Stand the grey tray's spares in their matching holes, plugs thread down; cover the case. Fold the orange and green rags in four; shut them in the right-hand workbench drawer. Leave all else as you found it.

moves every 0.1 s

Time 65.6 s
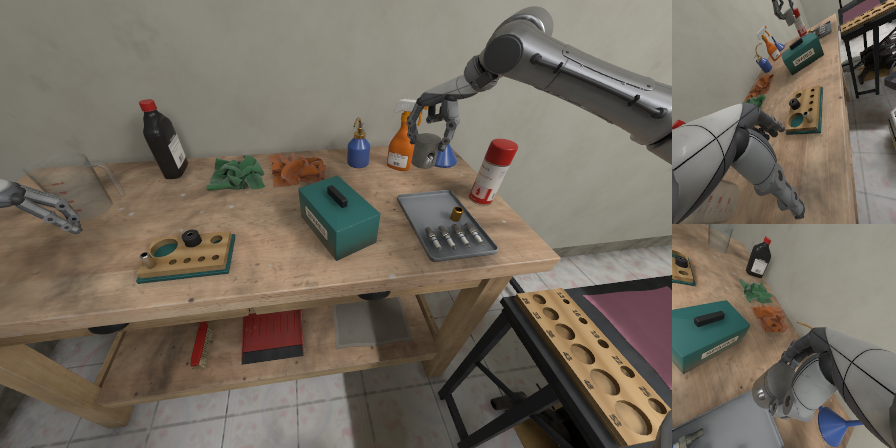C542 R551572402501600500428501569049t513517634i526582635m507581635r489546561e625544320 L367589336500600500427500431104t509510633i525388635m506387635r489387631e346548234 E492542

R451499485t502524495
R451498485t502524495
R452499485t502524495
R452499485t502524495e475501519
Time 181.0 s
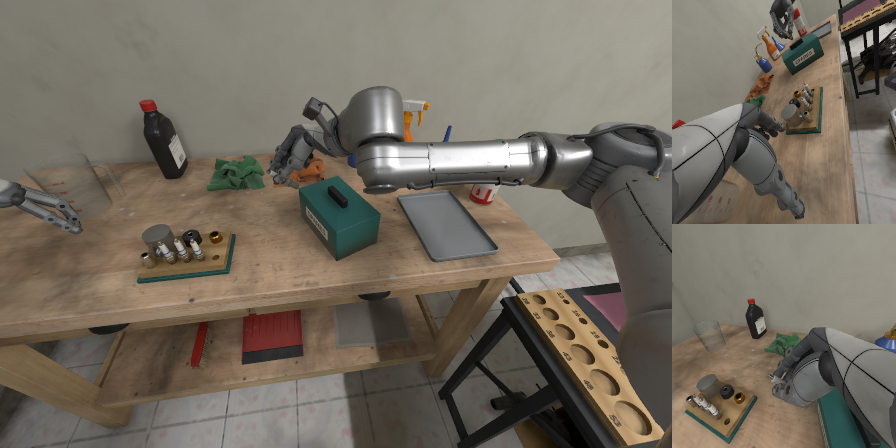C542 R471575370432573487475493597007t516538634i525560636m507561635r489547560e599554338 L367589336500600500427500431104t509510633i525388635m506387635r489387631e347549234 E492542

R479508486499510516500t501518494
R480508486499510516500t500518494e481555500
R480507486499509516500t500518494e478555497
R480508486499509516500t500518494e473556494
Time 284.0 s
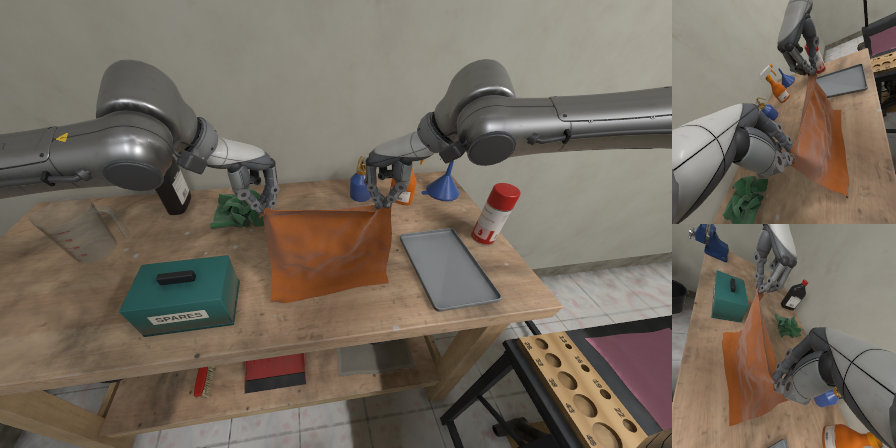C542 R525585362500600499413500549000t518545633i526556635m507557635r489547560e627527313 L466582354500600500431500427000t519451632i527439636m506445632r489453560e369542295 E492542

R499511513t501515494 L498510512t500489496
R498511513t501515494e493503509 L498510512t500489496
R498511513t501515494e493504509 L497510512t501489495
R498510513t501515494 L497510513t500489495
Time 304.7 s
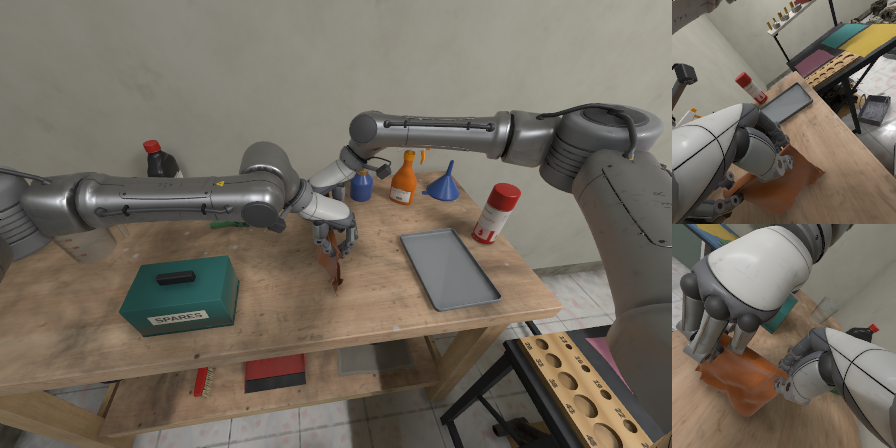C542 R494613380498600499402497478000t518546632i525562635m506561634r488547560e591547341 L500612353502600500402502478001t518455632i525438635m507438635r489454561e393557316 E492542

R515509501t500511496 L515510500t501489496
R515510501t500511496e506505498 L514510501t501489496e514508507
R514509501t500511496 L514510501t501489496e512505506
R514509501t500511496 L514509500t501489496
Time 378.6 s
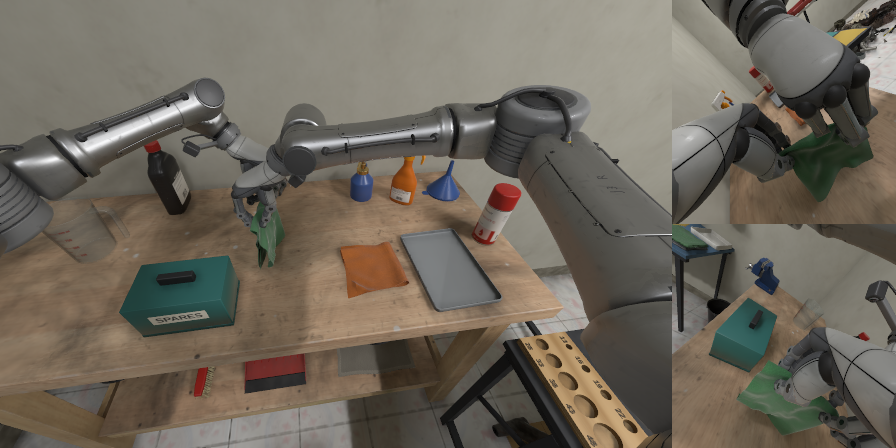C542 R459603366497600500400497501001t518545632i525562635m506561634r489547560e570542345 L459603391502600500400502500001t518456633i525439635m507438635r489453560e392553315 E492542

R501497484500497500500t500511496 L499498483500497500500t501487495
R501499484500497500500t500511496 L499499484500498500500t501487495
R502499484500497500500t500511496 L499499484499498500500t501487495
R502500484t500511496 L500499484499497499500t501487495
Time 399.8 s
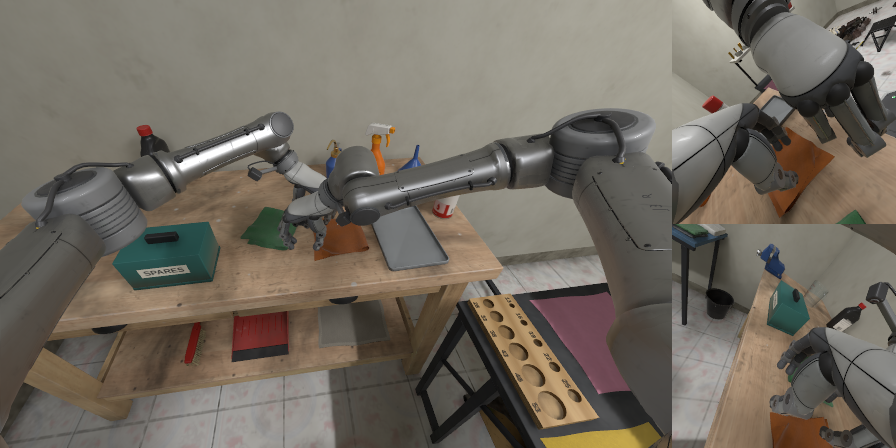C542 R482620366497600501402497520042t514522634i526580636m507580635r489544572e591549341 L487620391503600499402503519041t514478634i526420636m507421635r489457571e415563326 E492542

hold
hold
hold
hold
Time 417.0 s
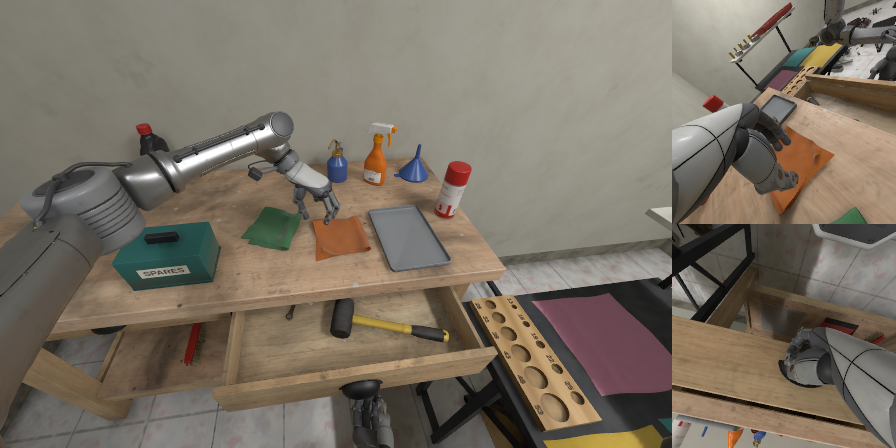C542 R527668302522480595479595524000t527590608i525600616m505590620r486585614e599644256 L488620390503600499402503519041t514478634i526420636m507421635r489457571e416563325 E492542

R502498483t500501500
R502498484t500501499r501488495e507497488
R502498487t500501500
Rm500499499
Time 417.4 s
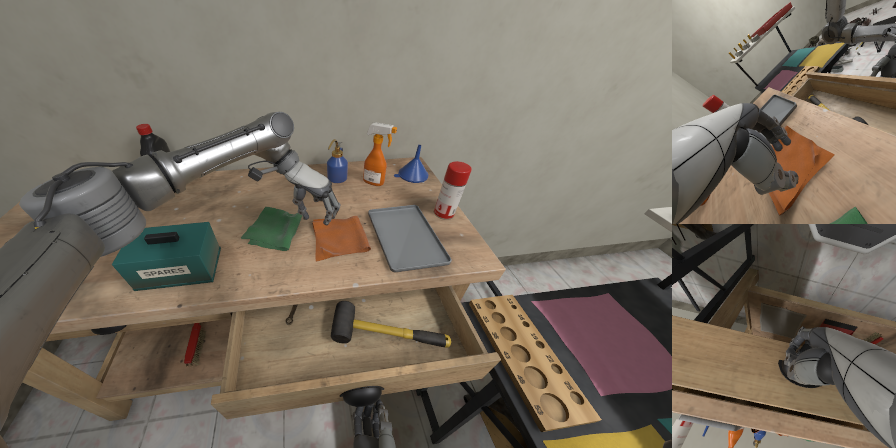C542 R527669300522481595479595524000t527590608i525600616m505590620r486585614e600644252 L488620390503600499402503519041t514478634i526420636m507421635r489457571e416563325 E492542

hold
R501498492t500501499
Rt500501500m501499499
R501498488t500501499
R502498484t500501500
R502498482t500501499
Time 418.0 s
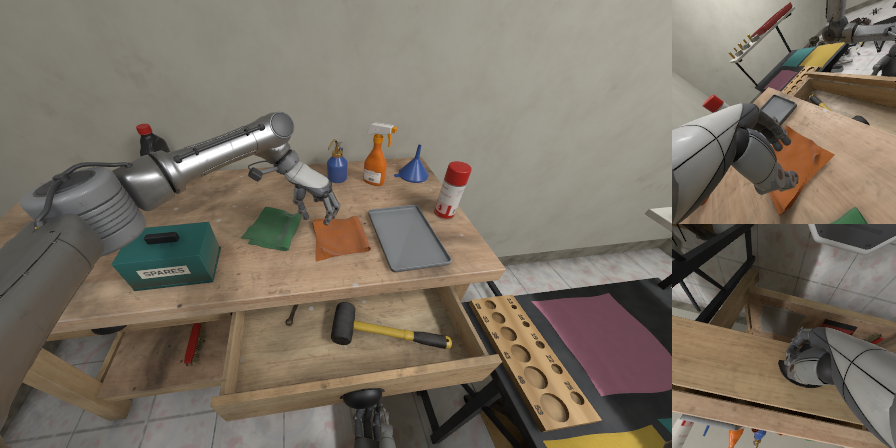C542 R527669298523480595479595524000t527590608i525600616m505591620r486585614e600644251 L488620390503600499402503519041t514478634i526420636m507421635r489457571e416563325 E492542

R502498482t500501500
R502498483t500501499
R502498484t500500499e507497488
R502498487t500501499e507497489
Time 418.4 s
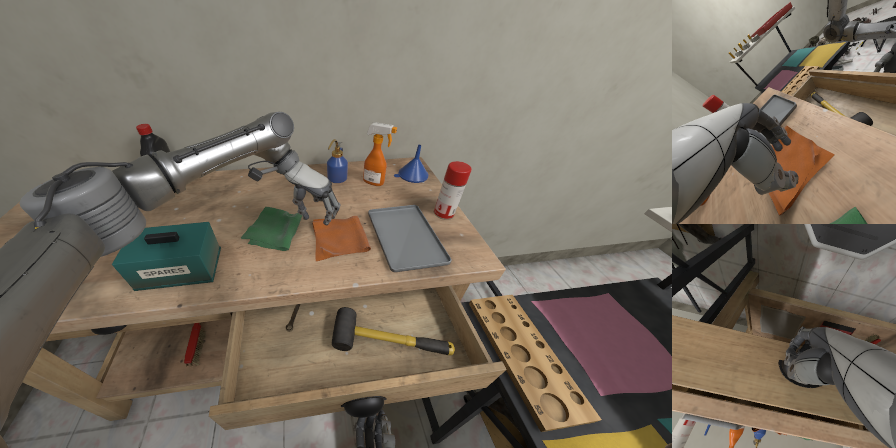C542 R528669294522480595479595524000t527590608i525600616m505591620r486585614e601644247 L488620390503600499402503519041t514478634i526420636m507421635r489457571e416563325 E492542

Rt500501500
R501498492t500501499
Rt500501500
R501498491t500501499r502488495
R502498487t500501500
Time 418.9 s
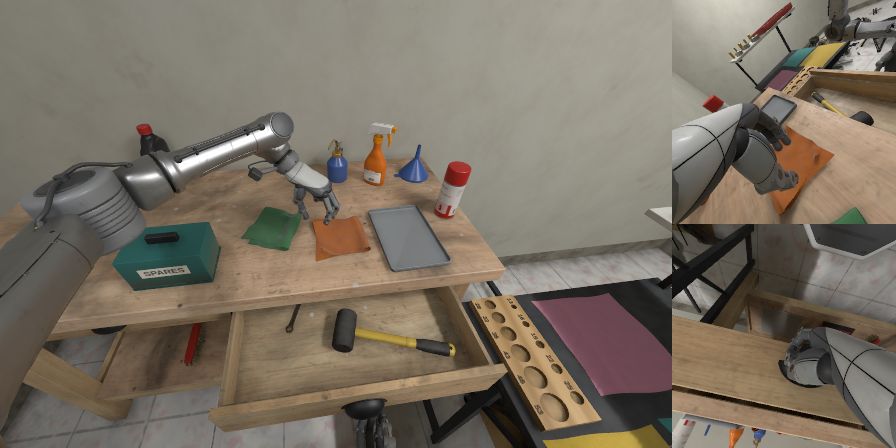C542 R528669293522481595479595524000t527590608i525600616m505591620r486585614e601644246 L488620390503600499402503519041t514478634i526420636m507421635r489457571e416563325 E492542

R502498481t500501499
R503498478t500501500
R503498478t500501499
R502498483t500501500
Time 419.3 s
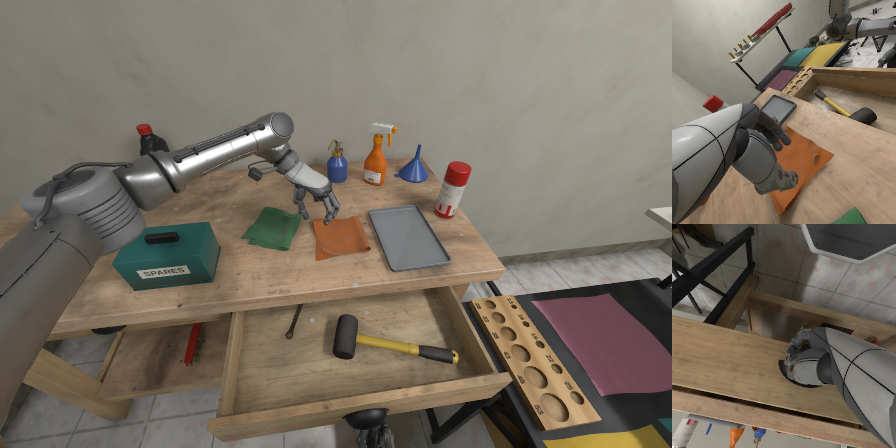C542 R529669288523480595479595524000t527590608i525600616m505591620r486585614e601644243 L488620390503600499402503519041t514478634i526420636m507421635r489457571e416563325 E492542

Rt500501499
Rt500501500
Rt500501499
Rt500500499 L501498498
Rt500501499m500498499 L506499499500498500500t499504500i500496500m500496500
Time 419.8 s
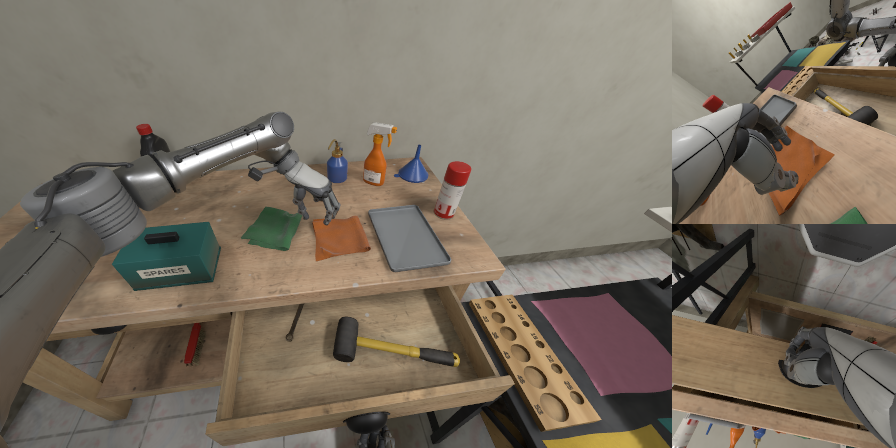C542 R529669288522481595479595524000t527590608i525600616m505591620r486585614e601644242 L488620390503600499402503519041t514478634i526420636m507421635r489457571e416563325 E492542

Rt500501500 L512501502500495500500t499505500m500495500
Rt500501499 L518503505501493500500m500496500
L523504507501491500500
Rt500501500 L526504508501490500500
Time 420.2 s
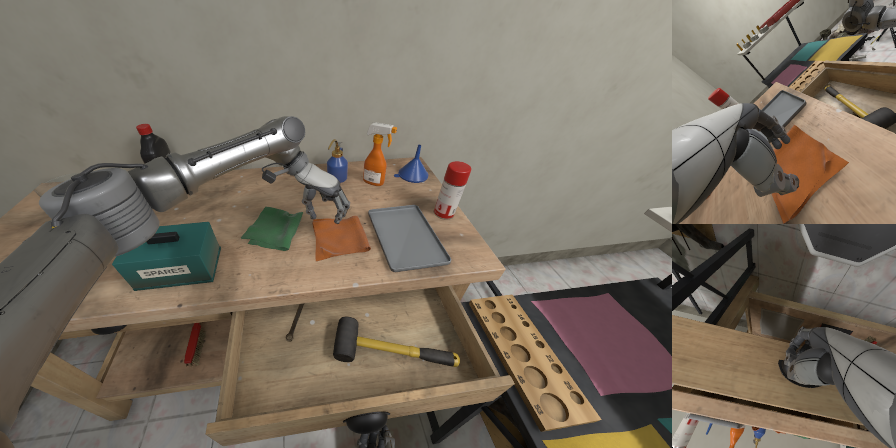C542 R529669288522480595479595524000t527590607i525600616m505591620r486585614e601644242 L494622392503600499401503511050t513482635i526417636m507416635r489457571e421564326 E492542

Rt500501499r501488495 L526504508501489500500
Rt500501500 L526504508501489500500
L526505508501490500500e525500504
L525508507501491500500
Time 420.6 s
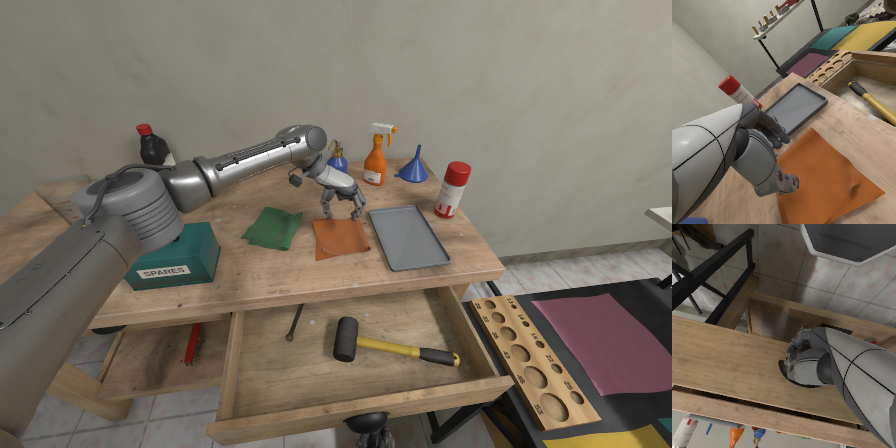C542 R529669288522481595479595524000t527590608i525600616m505591620r486585614e601644242 L506625398503600499400503494050t513483635i526417636m507416635r489457571e430565328 E492542

Rt500501499 L522513506501491500500
Rt500501500 L517518503501493500500
Rt500501499 L512521500501496500500
Rt500501500 L508519499501497500500
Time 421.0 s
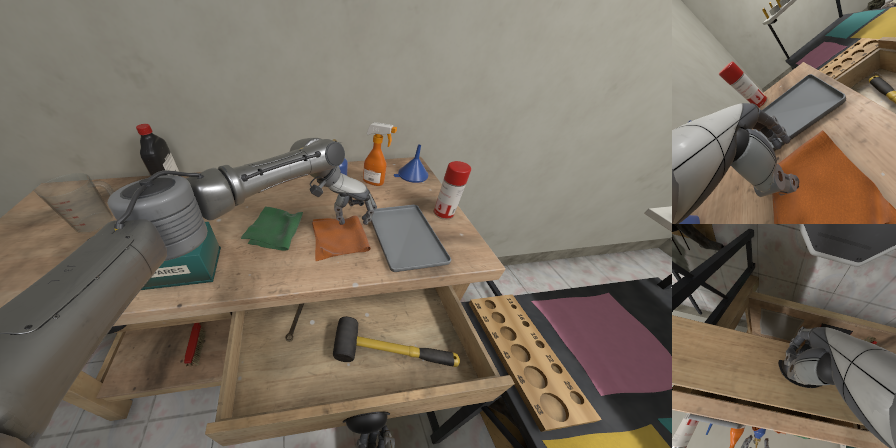C542 R529669288522481596479595524000t527590608i525600616m505591620r486585614e601644242 L514633400502600500401502484050t513483635i526416636m507416635r489457571e438569328 E492542

Rt500501499 L505514499
Rt500501500 L503511498
Rt500501499m501499499 L500510497
Rt500501500 L499508497
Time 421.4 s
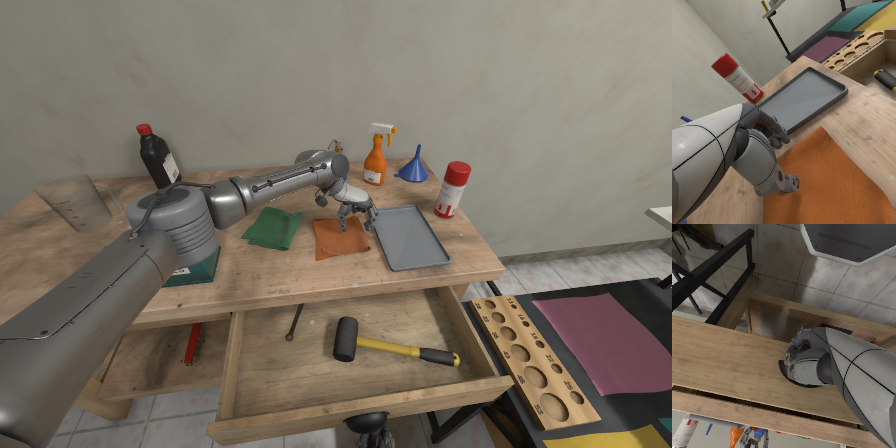C542 R529669288522481596479595524000t527590608i525600616m505591620r486585614e601644242 L516639401502600500402502482050t513483635i526416636m507416635r489457571e441573327 E492542

Rt500501499 L499507497
Rt500501500 L500505497
Rt500501499 L500504498
Rt500501500 L500502498
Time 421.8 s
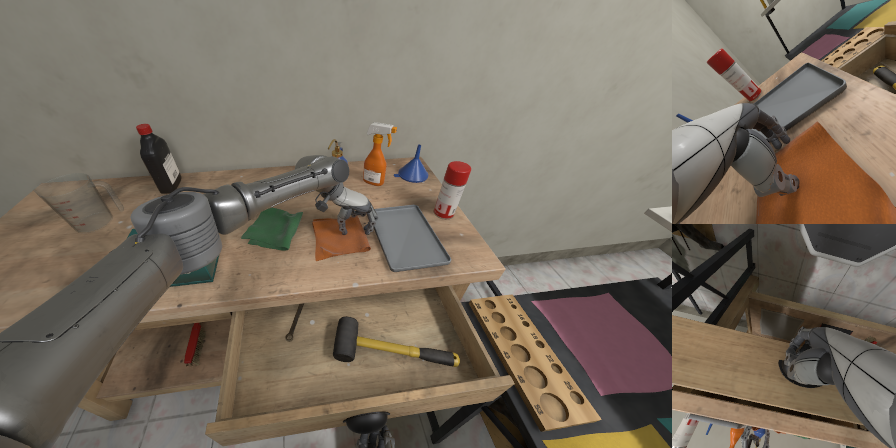C542 R529669288522481595479595524000t527590608i525600616m505591620r486585614e601644242 L516642401502600500402502482051t513483634i526416636m507416635r489457571e442574327 E492542

Rt500501499 L499502497
Rt500501500
Rt500501499 Lt500499500
Rt500500499 Lt500499499
Rm501498498
Rt500501500 Lt501497500i500502500m500502500
Rt500501499
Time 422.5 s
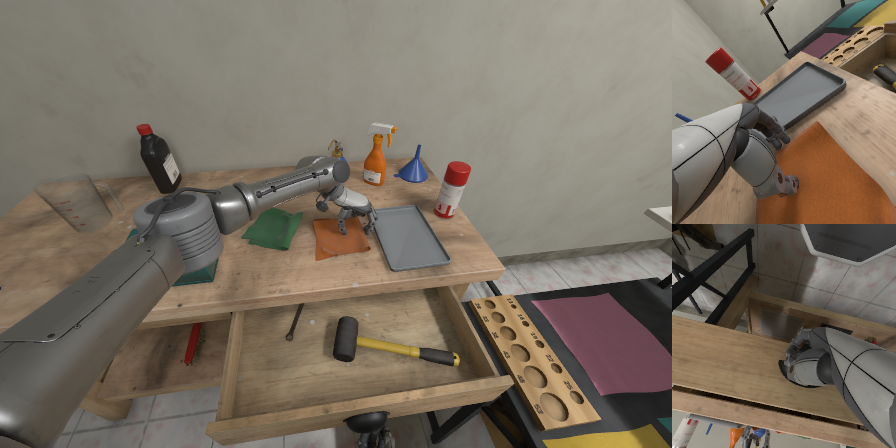C542 R529669288522480595479595524000t527590607i525600616m505591620r486585614e601644243 L516643401502600500402502482051t513483633i526417636m507416635r489457571e443574327 E492542

Lt501490499i500505499m500504499r500500499
Rt500501500m500498499 Lt501483498i499508499m500507498r500500497
Rt500501499 Lt501481497i499509498m500508498
Rt500501500 Lt501484498i499508499m500507499r500500497
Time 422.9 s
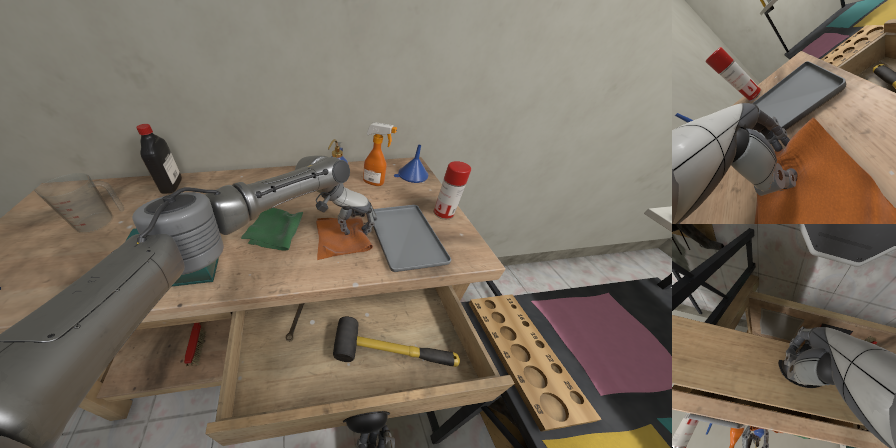C542 R529669288522480596479595524000t527590607i525600616m505591620r486585614e601644243 L516643401502600500402502482036t514475633i525422635m507422634r489457569e442575327 E492542

Lt500489498i500507499m500506499r500500497
Lt500492499i500506500m500506500r500500497
Rt500501499 Lt500493498i500506499m500505499r500499497
Rt500501500 Lt499493498i500505499m500505499r500499497
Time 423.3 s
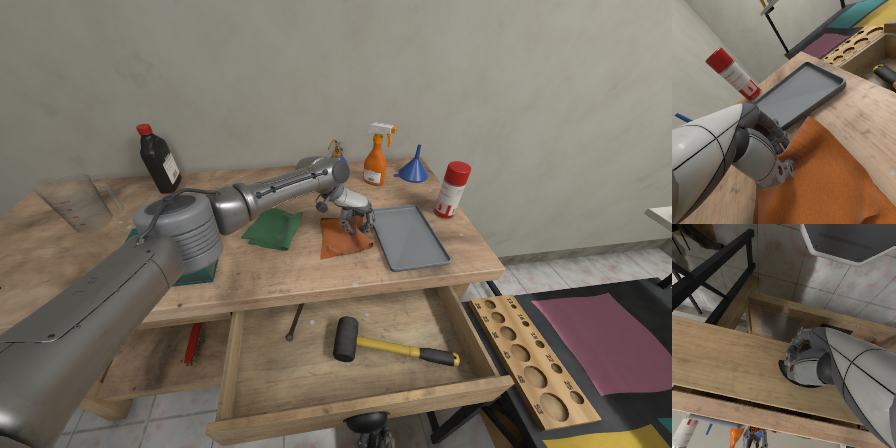C542 R529669288522481596479595524000t527590608i525600616m505591620r486585614e601644242 L516643401502600500402502482015t517462631i525431634m507430633r489457565e442575327 E492542

Rt500501499 Lt500493499i500506499m500505499r500499497
Rt500501500 Lt499495499r500499497
Rt500501499 Lt499495499i499505499m500504500
Rt500501500 Lt499495498i499505499m500505499r500499498
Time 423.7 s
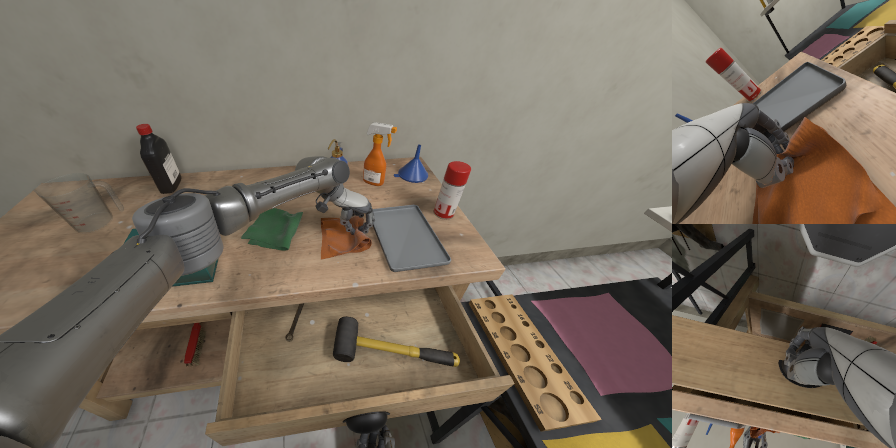C542 R529669288522481595479595524000t527590608i525600616m505591620r486585614e601644242 L516643401502600500402502483007t517458631i525435634m507434633r489455561e442575327 E492542

Rt500501499 Lt499495499r500498499
Rt500501500 Lt499494499i500505499
Rt500501499 Lt499494499m499504499
Rt500501500 Lt500493498i500505499m499505499
Rt500501499 Lt500493498i499505499
Rt500501500 Lt500493498i499506499m500505499
Rt500501499m501498499 Lt500492498
Rt500501500 Lt500492497m500505498
Rt500501499 Lt500491497i499506498m500506498
Rt500501500r502488495 Lt500491497
Rt500501499 L498497497t500491497
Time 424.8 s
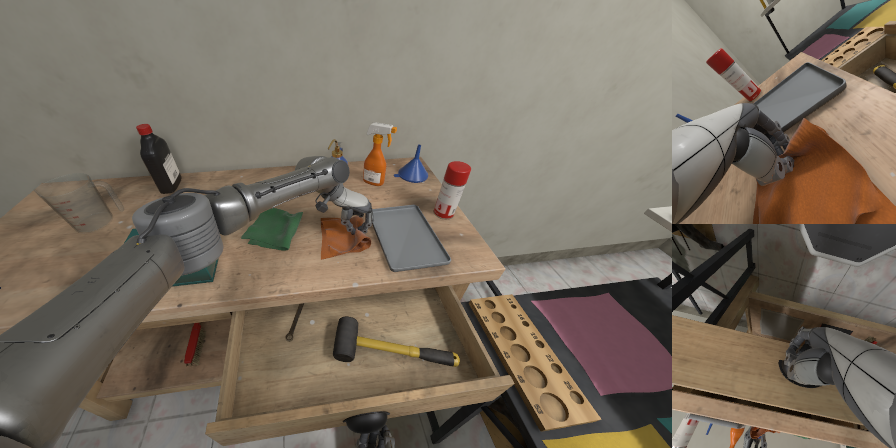C542 R529669288522481595479595524000t527590608i525600616m505591620r486585614e601644242 L516643401503600500402503483004t517457632i525437634m507437634r489453560e442575327 E492542

Rt500501500 L497492497t500491497i499506498e498494501
Rt500501499 L497486497t500491497i499506498e497491502
Rt500501500 L497480497t500491497e496491502
Rt500502499 L495475496t500491497m499505498e492488502
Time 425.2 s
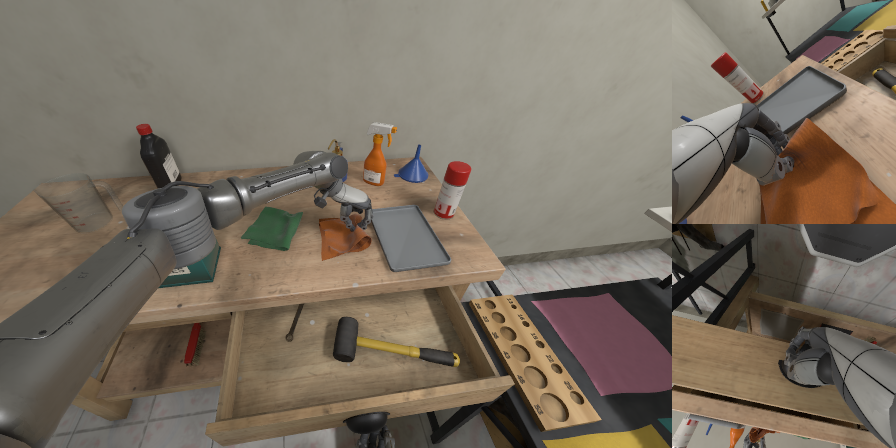C542 R529669287522481596479595524000t527590608i525600616m505591620r486585614e601644242 L515638400502600500402502482003t517457632i525438634m507437634r489453560e439571328 E492542

Rt500501500 L493472496t500491497i499507498e490486502
Rt500501499 L492471495500500502500t500490497e491484502
Rt500501500 L491472493499501503500t500490497m500505498e493484502
Rt500502499 L489473492499501503500t500490497m500506498e490482501
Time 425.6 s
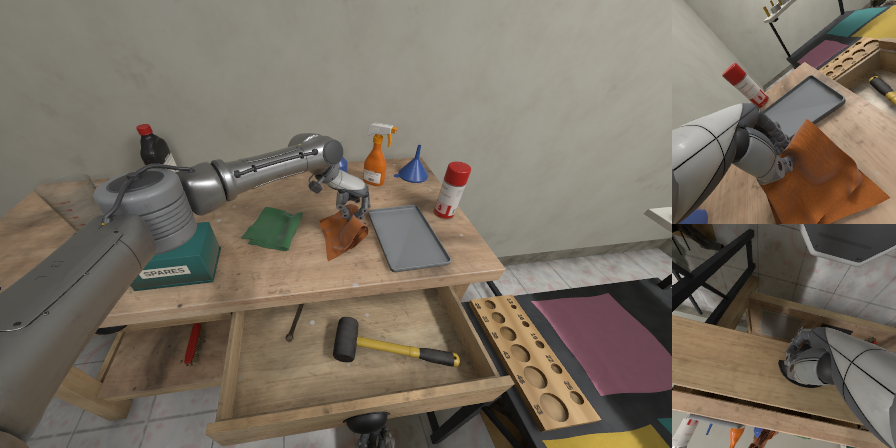C542 R529669288522481595479595524000t527590608i525600616m505591620r486585614e601644242 L512628399500600500402500483003t517457632i525438635m506438634r489453560e433564328 E492542

L488473492499501504500t500489496i499507498
Rt500501500 L488474491499502504500t500489496
Rt500502499 L489474490499502504500t501489496i499508498
Rt500501499 L489475488500501503500t501489496
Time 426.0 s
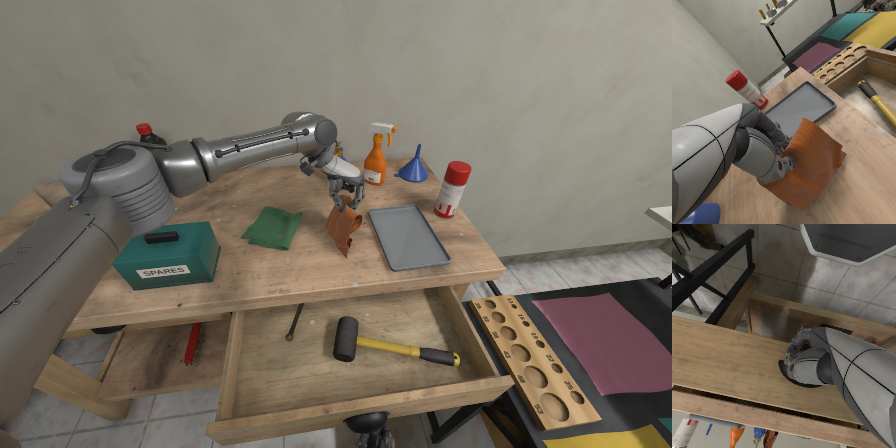C542 R529668288523481595479595524000t528591608i525601616m505591620r486585614e601644242 L506616396494600499401494485003t517457633i525438635m506438634r489453560e428556328 E492542

Rt501504497 L489476485500500502500t501488496m500506497
Rm500498499 L489479481499500502500t501488496
Rt500501499 L490482478t501488496m500507497
Rt500499499 L492485479t501488495i499508497
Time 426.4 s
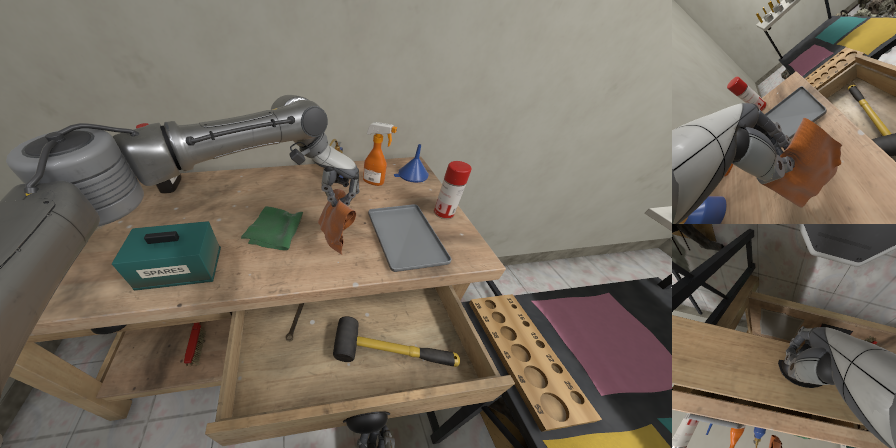C542 R529668288522481595479595524000t528591608i525601616m505591620r486585614e601644242 L502607389491600499401491485003t517457633i525439635m507439634r489453560e419550327 E492542

L494488482500501500500t501488495
Rt500499500i500492499r501488495 L496491486t501487495e490493496
Rt500501499m500499499 L497494489t501487495
Rt500500501 L498496493t501487496
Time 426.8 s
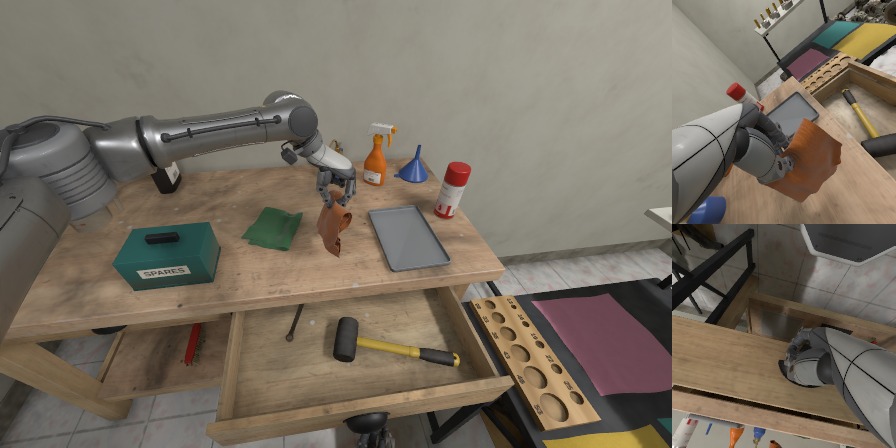C542 R529669288522480596479595524000t527590607i525600616m505591620r486585614e601644242 L500604384491600499401491486002t517458633i525439635m507439634r489453560e413547325 E492542

Rt500501499 Lt501487496
Rt500501500 Lt501487495
Rt500501499i499492499 Lt501487495
Rt500501500 Lt501487495
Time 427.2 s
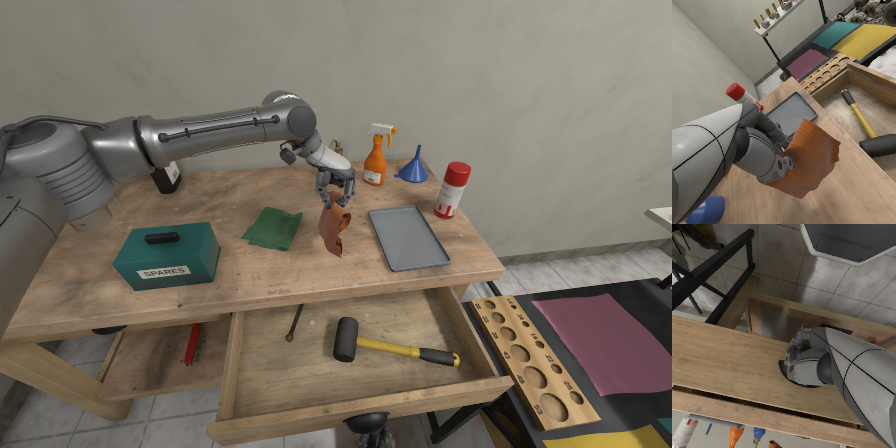C542 R529669288522481596479595524000t527590607i525600616m505591620r486585614e601644242 L499604383491600499401491486002t517457633i525439635m507439634r489453560e413547325 E492542

Rt500501499 Lt501487495
Rt500501500 L501498497t501487495
Rt500501499 Lt501487495
Rt500501500 Lt501487495
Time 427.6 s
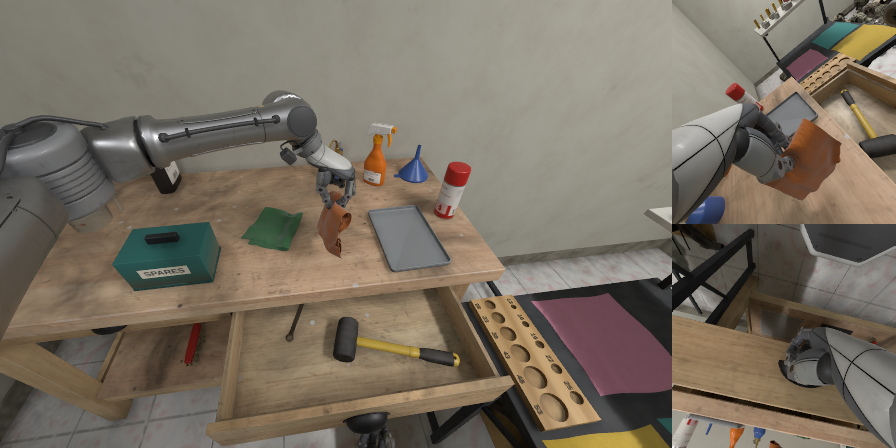C542 R529669288522481596479595524000t527590608i525600616m505591620r486585614e601644242 L499604383491600499401491486002t517457633i525439635m507439634r489453560e413547325 E492542

Rt500501499 Lt501487495
Rt500501500i500492499 Lt501487495
Rt500501499 Lt501487495
Rt500501500 Lt501487495
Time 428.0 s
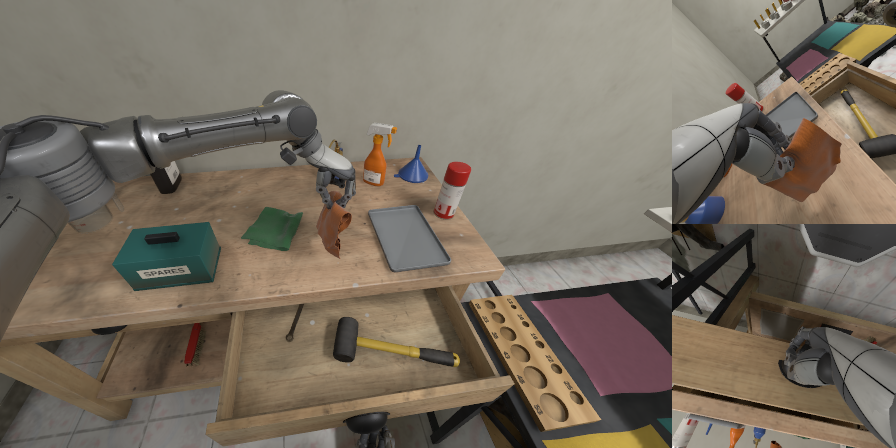C542 R529669288522481596479595524000t527590608i525600616m505591620r486585614e601644242 L499604383491600499401491486002t517457633i525439635m507439634r489453560e413547325 E492542

Rt500501499m501498499 Lt501487495
Rt500501500 Lt501487495
Rt500501499 Lt501487495
Rt500501500 Lt501487495
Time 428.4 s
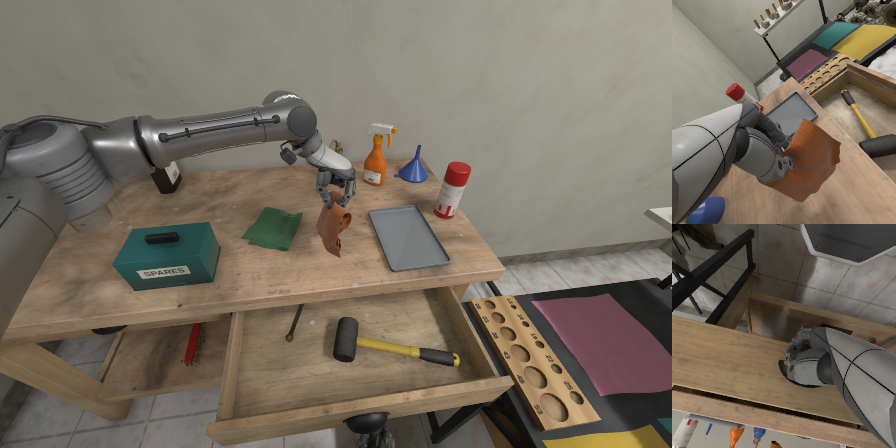C542 R529669288522481596479595524000t527590608i525600616m505591620r486585614e601644242 L499604383491600499401491486002t517457633i525439635m507439634r489453560e413547325 E492542

Rt500501499 Lt501487495
Rt500501500 Lt501487495
Rt500501499 Lt501487495
Rt500501500 Lt501487495
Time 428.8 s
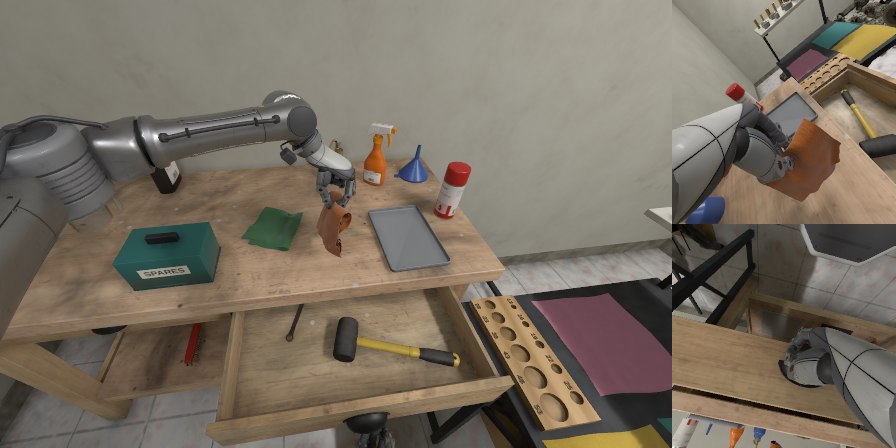C542 R529669288522481596479595524000t527590608i525600616m505591620r486585614e601644242 L499604383491600499401491486002t517457633i525439635m507439634r489453560e413547325 E492542

Rt500501499 Lt501487495
Rt500501500 Lt501487495
Rt500501499 Lt501487495
Rt500500499 Lt501487495
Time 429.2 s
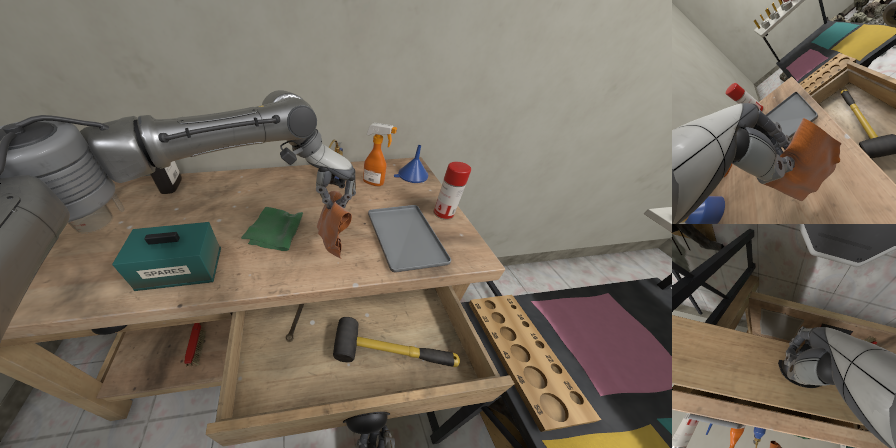C542 R529669288522481596479595524000t527590608i525600616m505591620r486585614e601644242 L499604383491600499401491486002t517457633i525439635m507439634r489453560e413547325 E492542

Lt501487495
Rt500501500 Lt501487495
Rt500501499m500499498 Lt501487495
Lt501487495
Rt500501500 Lt501487495
Rt500501499 Lt501487495
Rt500501500 Lt501487495
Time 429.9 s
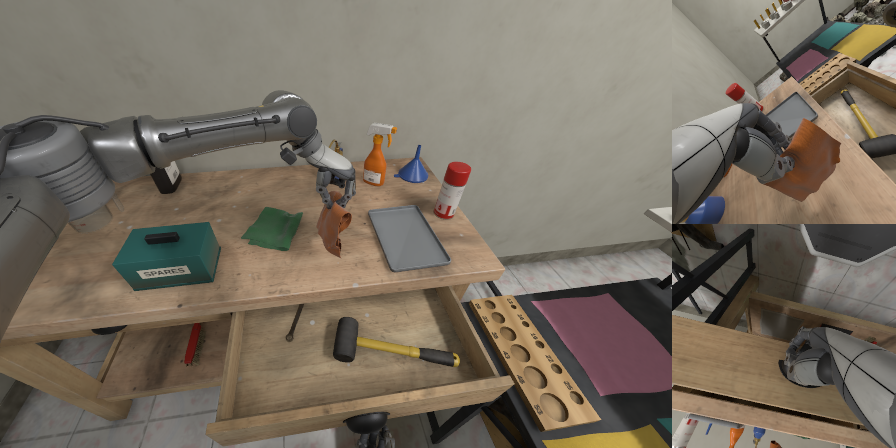C542 R529669288522481596479595524000t527590607i525600616m505591620r486585614e601644242 L499604383491600499401491486002t517457633i525439635m507439634r489453560e413547325 E492542

Rm500498499 L500498495t501487495
L498498491t501487495
L496499485t501487495
L495499479t501487495
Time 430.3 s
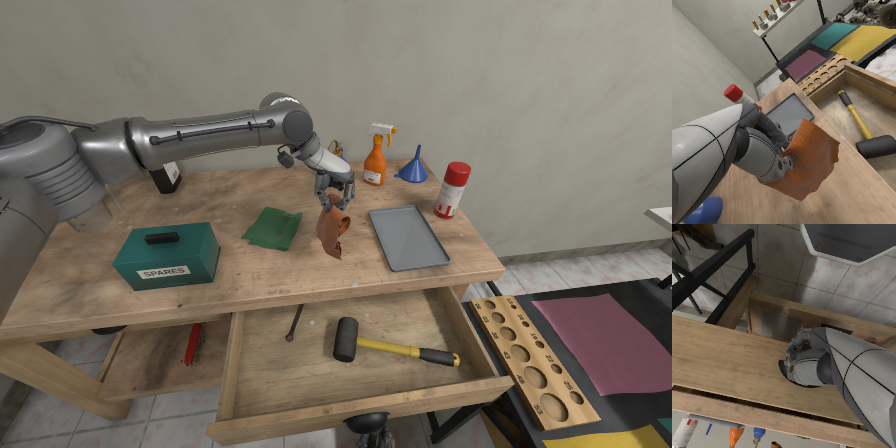C542 R529669288522481596479595524000t527590607i525600616m505591620r486585614e601644242 L498604379491600499401491486002t517457633i525439635m507439634r489453560e410546324 E492542

Rt500501499 L493499474500500499500t501487495
Rt500501500 L492500468t501487495
Rt500501499 L491500464t501487495e478497490
Rt500501500m501499499 L491500463t501487495e478496489
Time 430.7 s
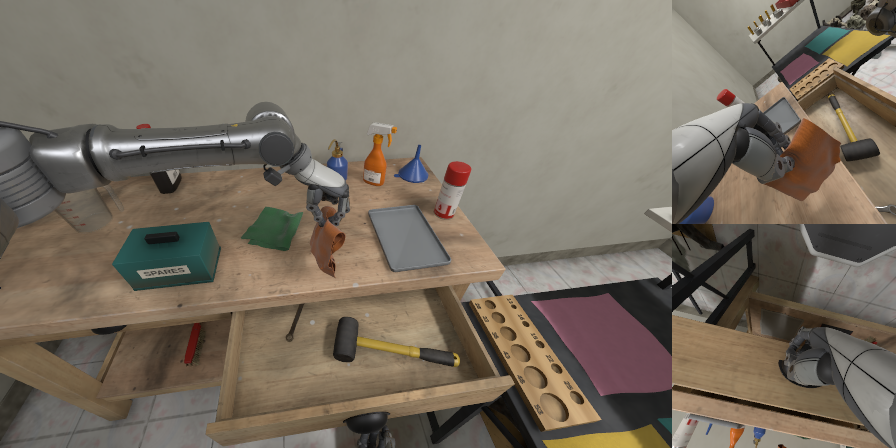C542 R529669288522481596479595524000t527590607i525600616m505591620r486585614e601644242 L495604366492600499401492486002t517457633i525439635m507439634r489453560e401545320 E492542

Rt500501499 L490500464500501499500t501487495e478496488
Rt500501500 L490500464t501487495e479498488
Rt500501499 L491500463t501487495
Rt500501500 L491500464t501487495
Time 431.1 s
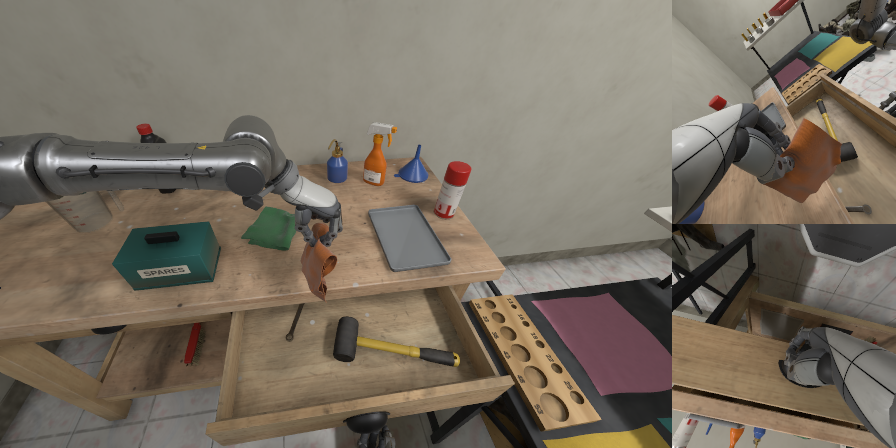C542 R529668288522481596479595524000t527590607i525600616m505591620r486585614e601644242 L491605351493600500401493487002t517457633i525439635m507439634r489453560e391543314 E492542

Rt500501499 L491501464t501487495
Rt500501500m501498500 L490501464499501499500t501487495
Rt500501499 L489502465t501487495
Rt500501500i500493500 L487506466500500499500t501487495
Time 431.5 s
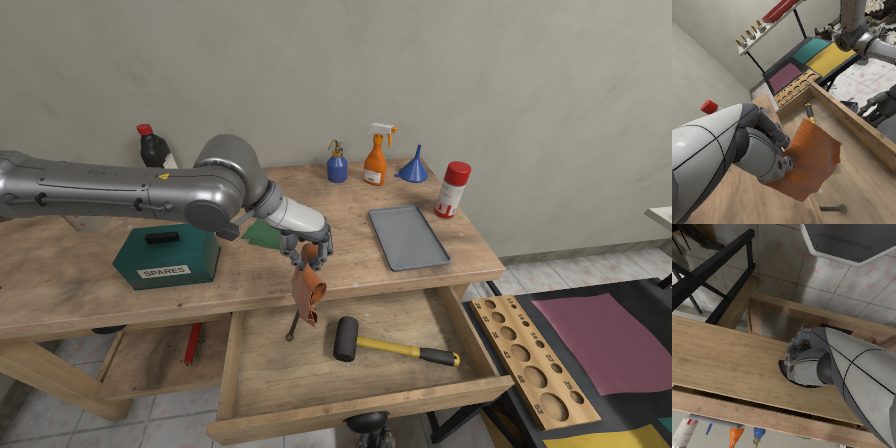C542 R529668288522481596479595524000t527590607i525600616m506591620r486585614e601644243 L486606337495600499401494487002t517457633i525439635m507439634r489453560e382544308 E492542

Rt500501499m500498499r501489495 L484510469t501487495
Rt500500499 L481513472t501487495
L479516477t501487495
Rt500501500 L477519482t501487495
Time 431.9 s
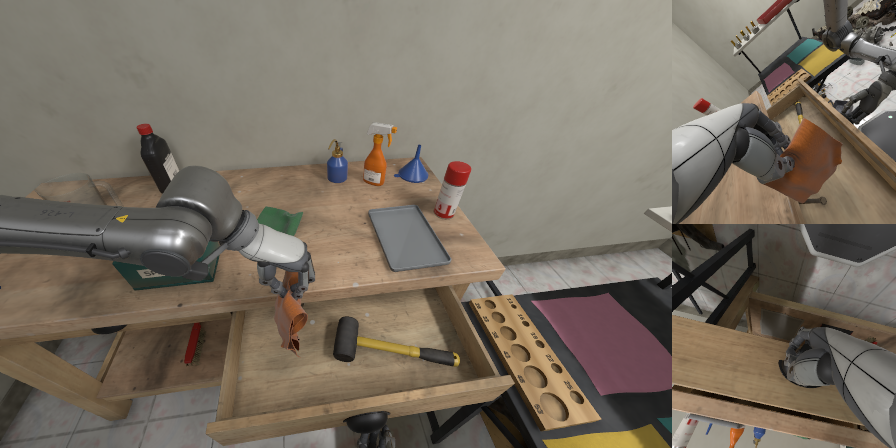C542 R529669288522481596479595524000t527589607i525599616m505591620r486585614e602644243 L479612327495600500401495487002t517457633i525439635m507439634r489453560e373548300 E492542

Rt500501500i499495499m500499499 L476521485t501487495e482509480
Rt500501499 L476522487t501487495e483508480
Rt500501500 L476523489t501487495e483507480
Rt500501499i500495499 L476524489t501487495e485509480
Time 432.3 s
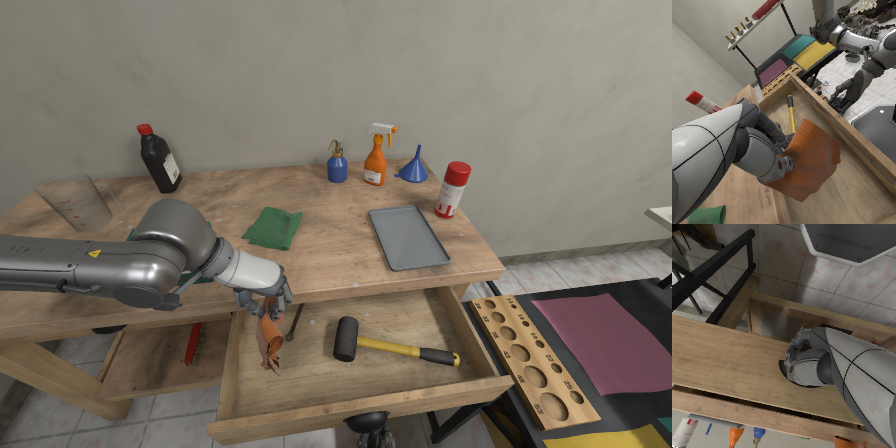C542 R529669288522481596480595524000t527589607i525600616m505591620r485585614e602644243 L468622322495600499401495487002t517457633i525439635m507439634r489453560e365552290 E492542

Rt500501500 L477524489t501487495
L477524489t501487495
L479523491t501487495
Rm500498498 L482523492t501487495
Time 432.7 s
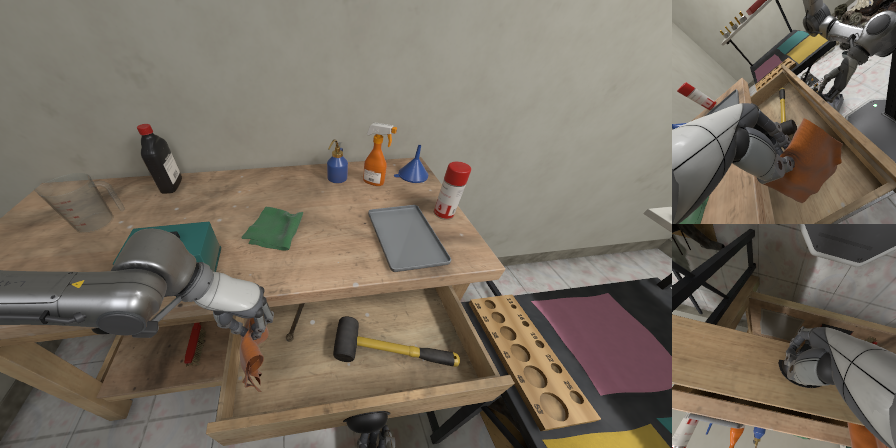C542 R529669288522480596480595524000t527590607i525600616m505591620r485585614e602644243 L457634318495600499401495487002t517457633i525439635m507439634r489453560e359556281 E492542

L485521493t501487495
L487518494t501487495
Rt500501500 L490515496t501487495
Rt500502499r502488496 L492513496t501487495
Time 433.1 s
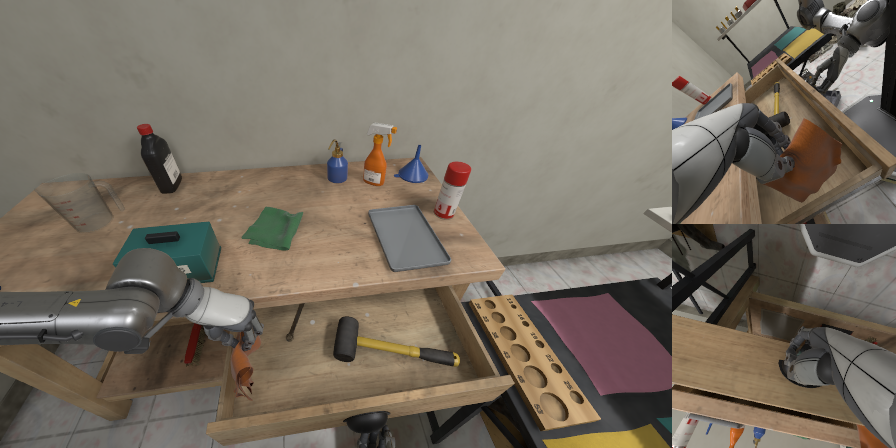C542 R529669288522480596480595524000t527590607i525600616m505591620r485585614e602644243 L452642316495600499401495487002t517457633i525439635m507439634r489453560e357560276 E492542

Rt500501500 L494510496t501487495
L496507497t501487495
L498504498t501487495
Rm501498499 Lt501487495
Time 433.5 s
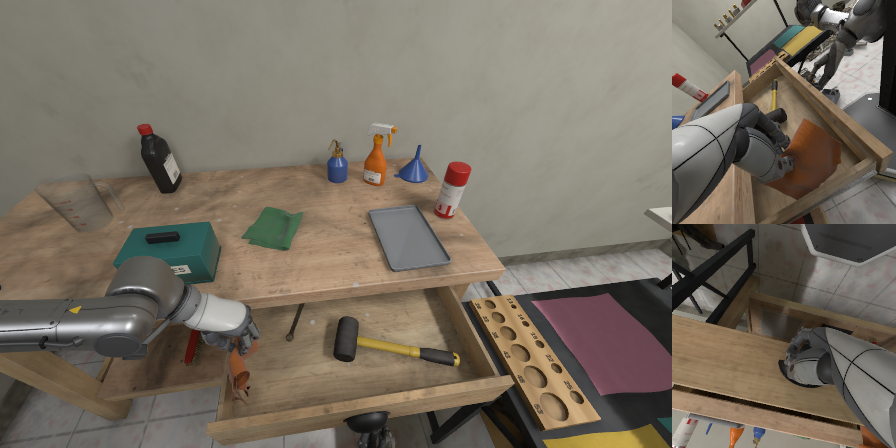C542 R529669288522480596480595524000t528590607i525601615m505591620r486585614e602644243 L449646316495600499401495487002t517457633i525439635m507439634r489453560e356561275 E492542

Lt501487495
Rt500501499 Lt501487495
Rt500501500 Lt501487495
Rt500501499 Lt501487495
